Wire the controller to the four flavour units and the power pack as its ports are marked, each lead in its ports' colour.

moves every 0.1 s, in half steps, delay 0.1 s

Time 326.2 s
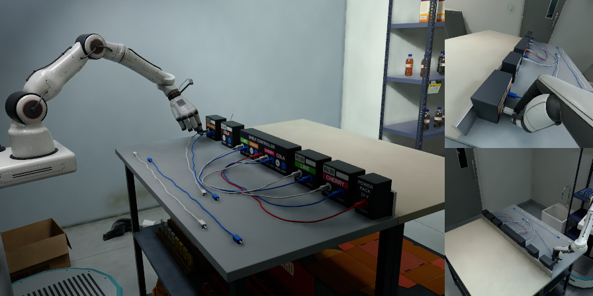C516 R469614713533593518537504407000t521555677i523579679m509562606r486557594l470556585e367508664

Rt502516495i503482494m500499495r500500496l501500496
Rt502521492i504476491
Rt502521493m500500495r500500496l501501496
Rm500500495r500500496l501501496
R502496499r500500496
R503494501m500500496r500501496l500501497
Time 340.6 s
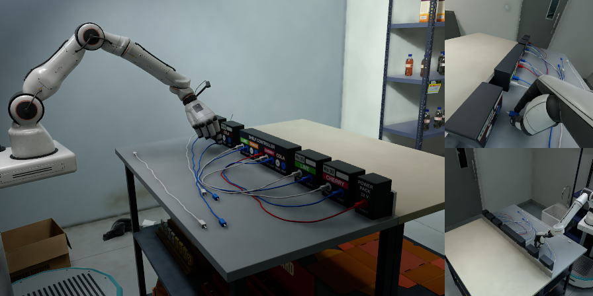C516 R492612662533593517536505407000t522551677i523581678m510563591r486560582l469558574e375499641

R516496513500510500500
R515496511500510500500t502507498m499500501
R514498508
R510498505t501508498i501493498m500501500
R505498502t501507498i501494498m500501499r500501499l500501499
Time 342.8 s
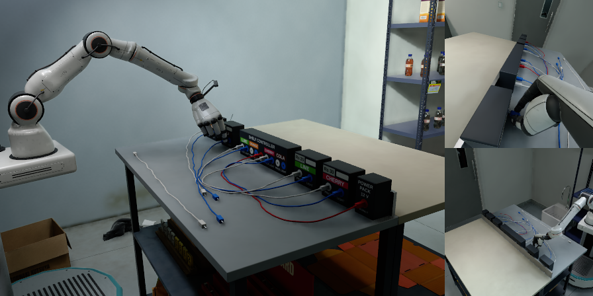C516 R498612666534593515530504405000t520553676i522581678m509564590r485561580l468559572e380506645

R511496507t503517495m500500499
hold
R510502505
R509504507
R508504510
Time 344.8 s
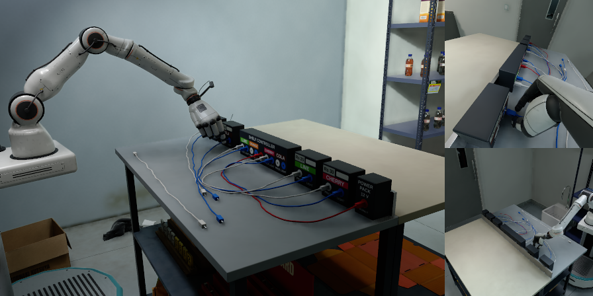C516 R495613664533593518537504407005t519549676i522586679m509564589r485561580l468559572e376501642

R495512498t502499500m499498511r500498506l501497508
Ri500499500m499500506r500499504l501499505
Rm499501506r500500503l500500504
Rm500500503l501500502
Rm500500503r500500503l501500502
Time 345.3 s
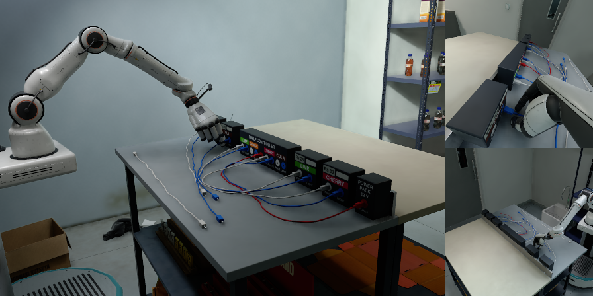C516 R494615664533593518537504407004t521548676i522586678m509562601r486558588l469557581e377501642

Rt500499500m500500503r500500503l501500502
Rm500500503r500500503l500500502
R498498501r500500503
Rr500499502l501499501
Rm500500501r500499502l501499501
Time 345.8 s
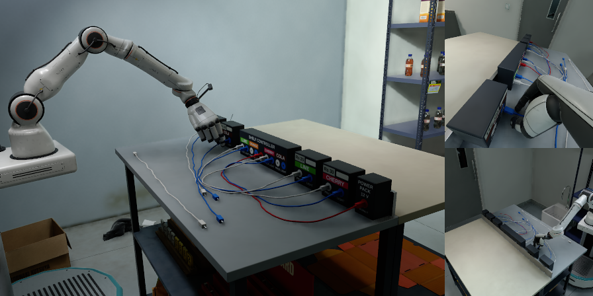C516 R494615664533593518537504407005t521547676i522585678m509562605r486557593l470556584e377501642

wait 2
Rt500504500i500495500
hold
Ri500495500
Rt501503500i501495500
Rt500503500i500495500
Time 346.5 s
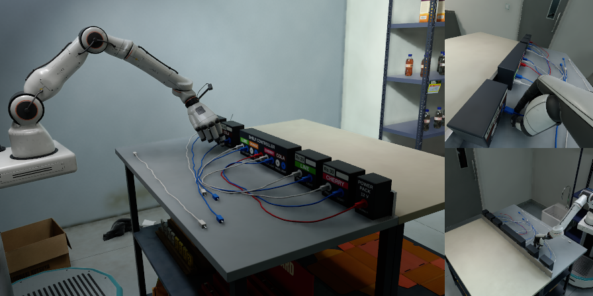C516 R494615664533593518537504407000t521552676i523580678m509562605r486557594l470555584e377501642

Ri501494500
Rt500503501i500499500
Rt500502500i501495499
Rt501509497i502488496m500500497r500501497l500501498
Rt501515495i503481494m500499495r500500496l501500496
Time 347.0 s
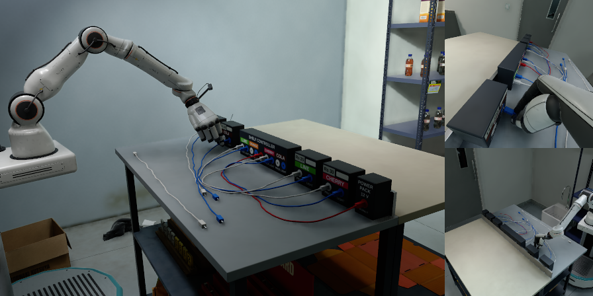C516 R494615664533593518537504407000t521554677i523578679m509562605r486557594l470555584e377501642

Rt502518494i504479493r500500496l501501496
Rm500500495r500500496l501501496
Rt502520493i504479492m500500495r500500496l501501496
Ri502478491r500501496
Rt501521493m500500496r500501496l500501497
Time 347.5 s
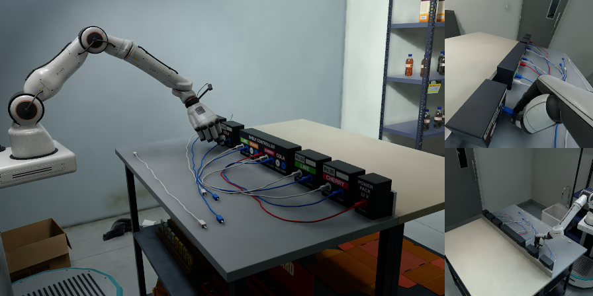C516 R494615663533593518537504407000t522554677i525575679m509561597r486557587l470557578e377501642

R501496502m500500496r500501496l500501497
R500494500
R501490502i504478492m500501496r500501496l500501497
R503488503
R507490506
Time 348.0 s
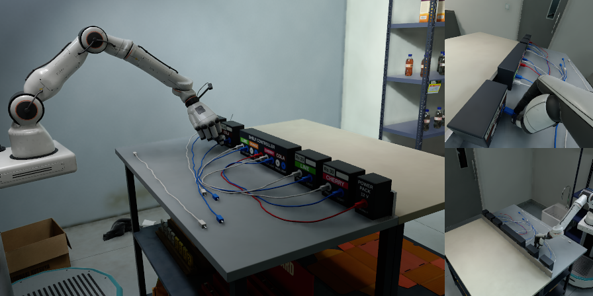C516 R494614664533593517537504407000t521554677i523576679m509562591r486559581l469559573e377501642

R509490507m500502498r499502498l500501499
R512490510
R513490512
R514490514
R513490517
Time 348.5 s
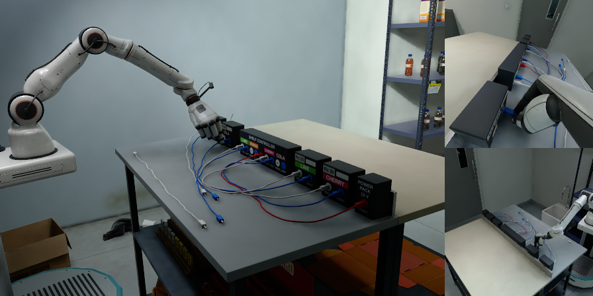C516 R494613664532593517536504407000t520555676i523576679m509564589r486560579l469560572e377502642

R514490516
R518490513
R519492510
R517494511
R516496513
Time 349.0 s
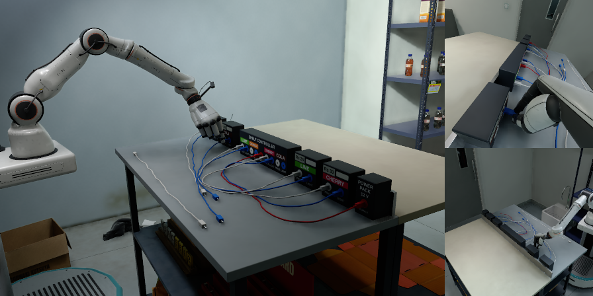C516 R496613664532593517536504407000t519556676i523577679m509564589r486560579l469560572e378503643

R515496518
R516496520
R515494518
hold
R515494518
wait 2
R505496507t504515495i504477492m500499501r500501501l501499501
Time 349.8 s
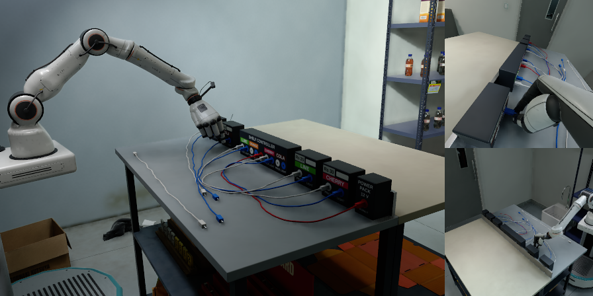C516 R496613664532593516535504407000t519557676i523578680m509564589r486560579l469560572e378503643

R497498499t503505498i501493498m500501504r500499505l500500503
R496498500t503494500i500504498m500496510r500497512l502496507
Rt502490501i499511500m500498514r500499508l501498506
Rt501489501i498514500r500499504l500498504
R500494500t500493501i499508499m500501506r500500503l500499502
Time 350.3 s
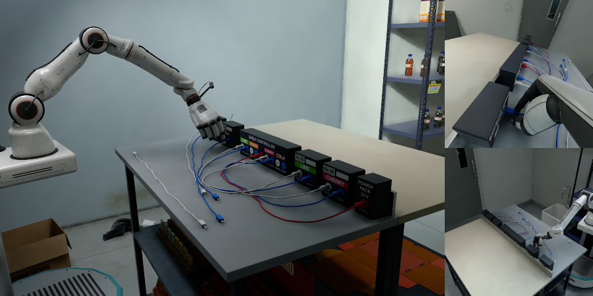C516 R495613665533593518537504407004t521548677i522587679m509562603r486558589l469557579e377502642

R504486505t500498500i500501499r500500503l500500502
R509476512i500497499m500500501r500500503l501500502
R498466507r500500502l501500502
R482460492i500498500r500499502l500500502
R463450482l500500502
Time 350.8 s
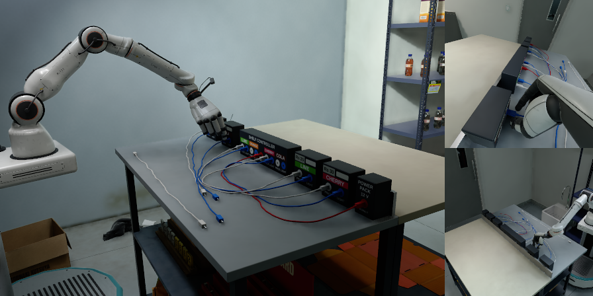C516 R495606665533593518537504407007t521546677i522587678m509562605r486558593l470556582e375499641

R452448475l500500502
R445448472
R442452470
R445460472
R455470476
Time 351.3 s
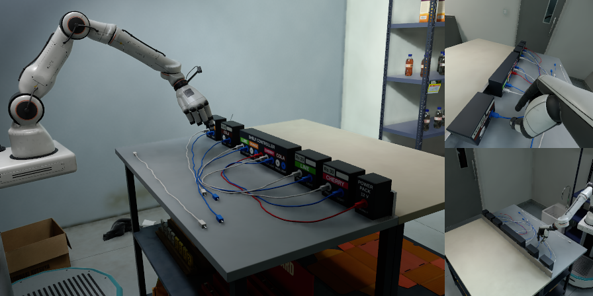C516 R481593658534592518538504407007t521546677i522587678m509562605r486557594l469556584e361486634

R465478481
R476484488
R486492492
hold
hold
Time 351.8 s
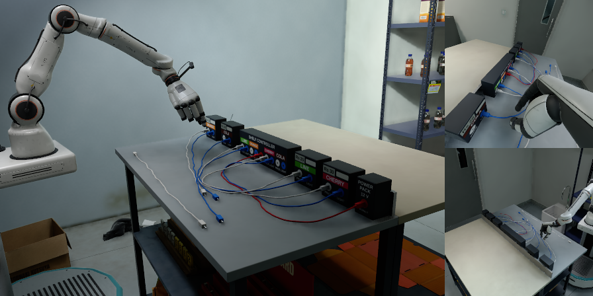C516 R476590656533593518537504407007t521546677i522587678m509562605r486557594l469556584e356482632

hold
R497498499 B500499500
B499494500
B497485500
B494473500
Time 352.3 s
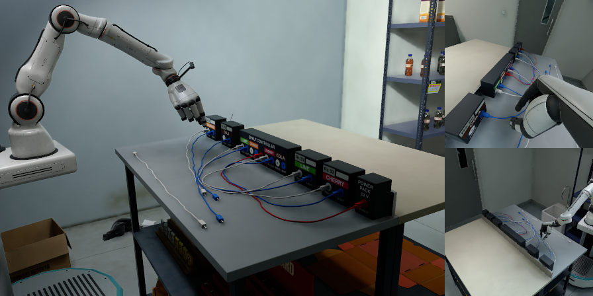C516 R477590653533593517537504407007t521546677i522587678m509562605r486557594l469556584e357482629

B492463500
B491454500
B490446500
B489442500
B488438500
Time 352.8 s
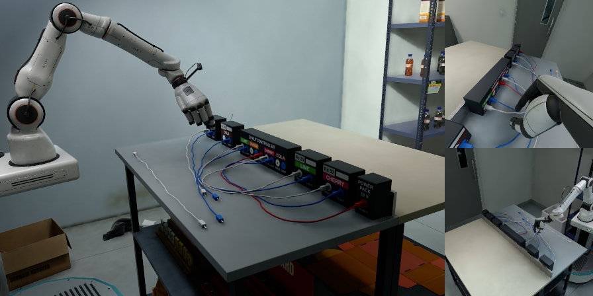C516 R488590629533593517537504407007t521546677i522587678m509562605r486557594l469556584e369482605

B487436500
B487437500
B487438500
B489443500
B490450500
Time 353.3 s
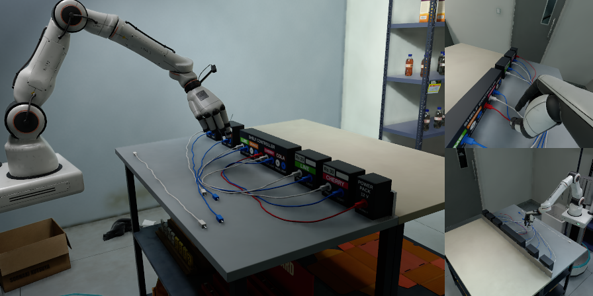C516 R503590597533593518537505407007t521546677i522587678m509562605r486557594l469556584e383482574

B491457500
B493467500
B496476500
B498487500
hold
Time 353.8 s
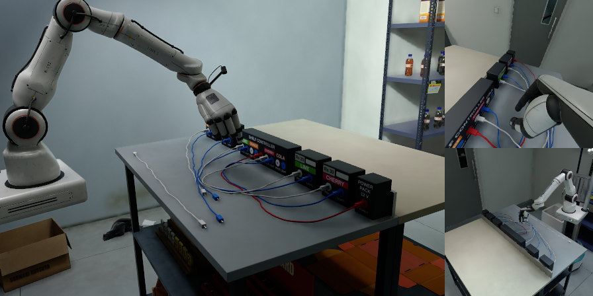C516 R511590582533593518537505407007t521546677i522587678m509562605r486557594l469556584e391482559

hold
hold
hold
hold
R487498505
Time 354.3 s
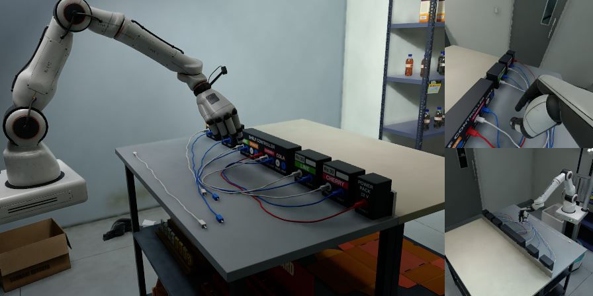C516 R510590583533593518537504407007t521546677i522587678m509562605r486557594l469556584e391482559

R473500512
R456500521500496500500
R444504527500488500500
R429504537500480500500
R414506543500474500500
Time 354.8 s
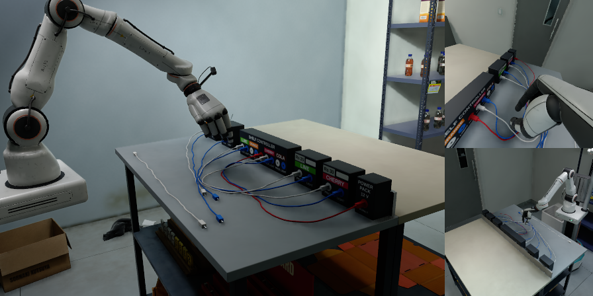C516 R498591590532593520545504411007t521546677i522587678m509562605r486557594l469556584e382478558

R409506547500470500500
R407508548501466502500
R409508547501464502500
R414506545501464502500
R416506544501462502500
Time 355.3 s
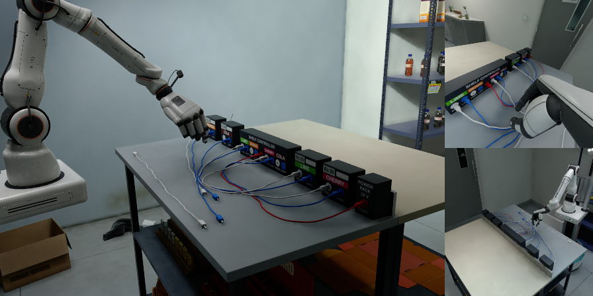C516 R475593602526593528568503427007t521546677i522587678m509562605r486557594l469556584e369474553

R418508543501462502500
R420508543501462504500
R424508541501462504500
R424508541501462502500
R424508543501462502500
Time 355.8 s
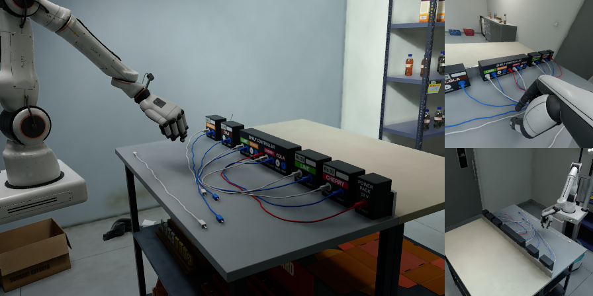C516 R450595616513593535591503458007t521546677i522587678m509562605r486557594l469556584e356471544

R424510543503462501500
R423512546503460501500
R421512546501462502500
R418514550501462502500
R415518553501462502500
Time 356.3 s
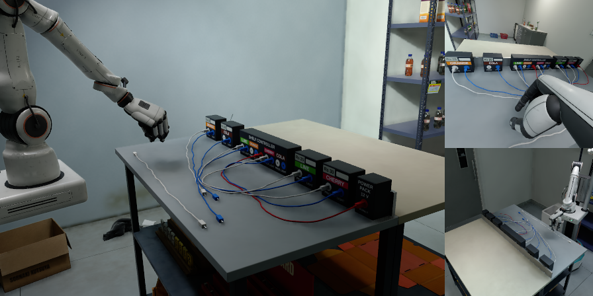C516 R428599629500593537600503492007t521546677i522587678m509562605r486557594l469556584e352471539

R416522555501464504500
R418524556501466504500
R422528555501470502500
R436530547501478502500
R455528538503484501500
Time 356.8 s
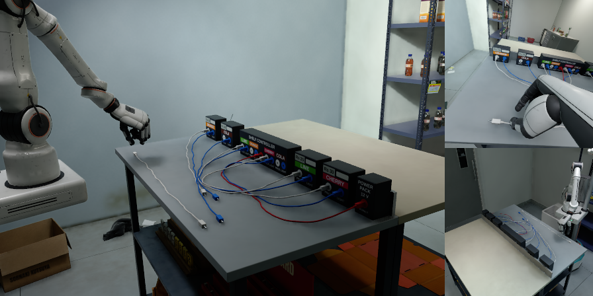C516 R408605642490593535598504519007t521546677i522587678m509562605r486557594l469556584e354471543

R474524527
R487518518
R497508510
hold
hold
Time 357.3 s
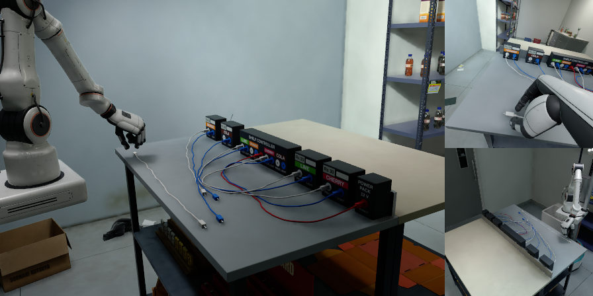C516 R402611648488593535597504524007t521546677i522587678m509562605r486557594l469556584e356472551

R501498497
R502500499
R501504504500498500500
R503510509
R504514511500496500500
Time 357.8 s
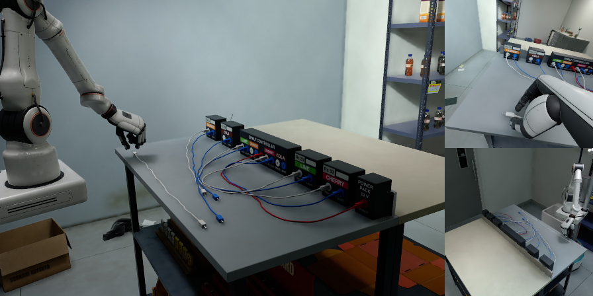C516 R403612649487593535597504525007t521546677i522587678m509562605r486557594l469556584e357472553

R504516511500494500500
R503518509
R503520507500498500500
R501520504
R501516502503498501500
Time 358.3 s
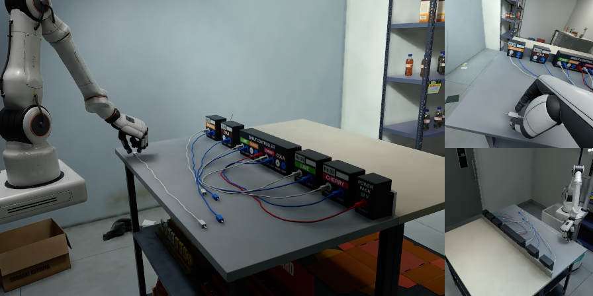C516 R403617652486593534596504528007t521546677i522587678m509562605r486557594l469556584e359473559

R500512500
R501508497
R499506496
hold
hold
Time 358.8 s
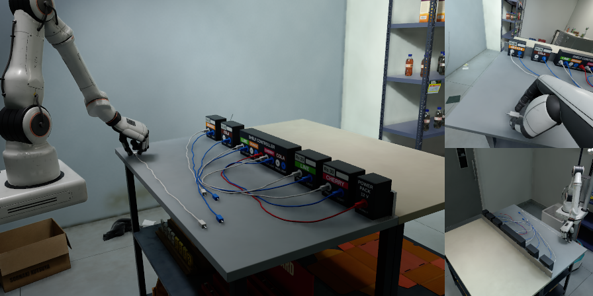C516 R404619652485592536596504529006t521546677i522585678m509562605r486557594l469556584e361474562

R499504496498500501500t500505500i500496500
R499502496
Rt500505500i500496500
Rt500505500i501495500
Rt500504499i500496499m500500499r500500499
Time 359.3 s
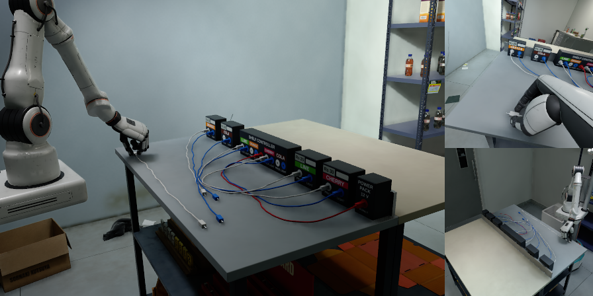C516 R404619652486593535596504528001t521550677i522583678m509562605r486557594l469556584e361474562

Rt500508497i501492497m500500496r500500496l501500497
Rt501512495i502488495m500499495l501501496
Rm500500495r500500496
R499500498t501512496m500500495r500500496l501501496
R499492498m500500496r500500496
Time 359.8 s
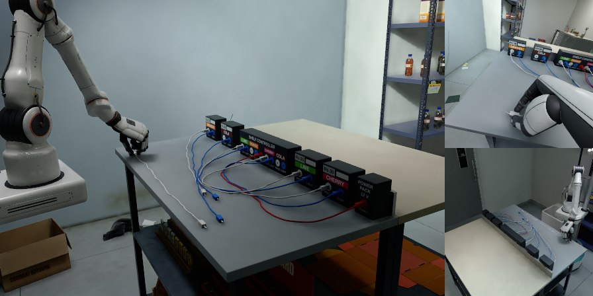C516 R403619652485593535596504528000t522552676i523581677m509562599r486557589l470557580e361474562

R499484498t501510497i501491497m500500496r500501496l501501497
R502474499t501506499i501495499m500500496r500501496l500501497
R506466500500502500500t500505499i500496499m500500496r500501496l500501497
R513464500500508500500m500500496r499501497l500501497
R517462500499512503500m500501497r499502498
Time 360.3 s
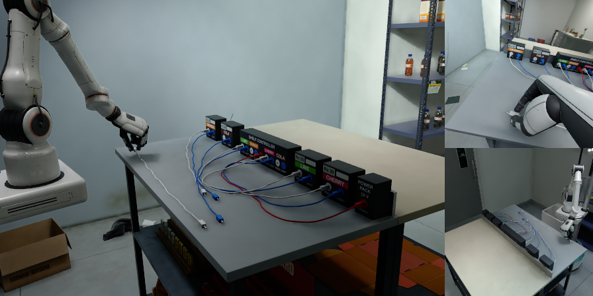C516 R405612652486593535597504526000t521551676i523582678m509562593r486558583l470559575e358473556

R525460504500516504500m500501499
R537458508500520504500t501507498i501494498m500501499r500502499
R552460508498528505500t501508498i501492498m500500499r500502499l500500499
R564464510498534507500t501509497i501491497m500500498r500502498
R566474512498536507500t501511497i502490497l500500499
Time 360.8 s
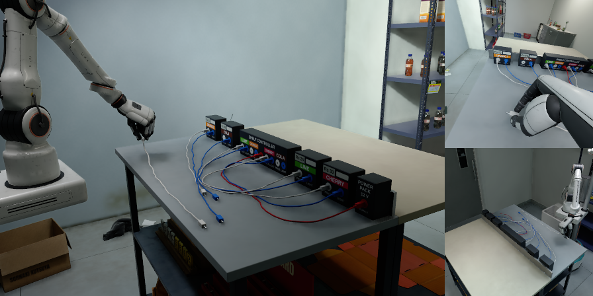C516 R417601655490592537600510503000t521551676i523581678m510563591r486561581l469559573e358472554

R566480512498536507500t501512496i502489496m500501498
R567484513500538506500
R566490512502538506500l500500499
R564494510502536506500r500500499
R560496512502536506500
